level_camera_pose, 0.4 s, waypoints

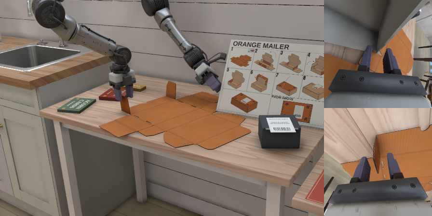R -188 538 1535, 1 100 0, 79 -1 62, 42. L 195 527 1550, 47 56 -68, -47 -50 -73, 29. Base. Camera 1395, -2 36 93, 100 6 0
R453635634501600500579499562042 L549632638547556432453450427029 B500500500

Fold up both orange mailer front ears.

R453646634500600500579499562020 L557632633547556432454450427020
